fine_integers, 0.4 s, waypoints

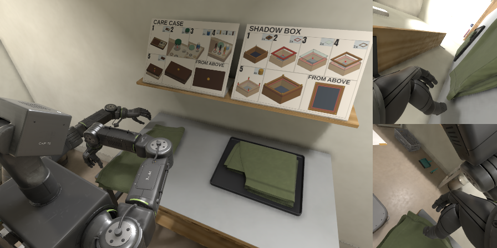R 312 242 70, 2 -22 -97, -15 96 -22, 44, tips 12 11 104, 18 67 105, 3 68 106, -11 68 102, -23 70 92. L 698 265 64, 46 -47 -75, -29 72 -63, 44, tips 12 -11 105, 18 -68 105, 3 -68 105, -11 -68 102, -23 -70 92. Base. Camera -33 -457 782, 68 42 -60, 50 -87 -3
31215,24217,7002,-2448,31057,-3520,4385,1242,1122,10437,1795,6746,10545,338,6788,10552,-1093,6834,10229,-2332,7042,9207,69815,26546,6379,-6241,25696,-8519,4435,1248,-1089,10453,1774,-6791,10516,340,-6776,10542,-1094,-6810,10230,-2312,-6983,9193,0,0,0

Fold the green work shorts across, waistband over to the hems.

35879,16553,12878,1669,31370,-477,4622,1239,924,10437,1800,6950,10545,336,6973,10550,-1096,7017,10228,-2331,7150,9207,66264,28812,9968,-8126,26007,-6150,4627,1243,-908,10454,1777,-6973,10515,339,-6899,10541,-1092,-6983,10189,-2322,-7206,9191,-10,23,2
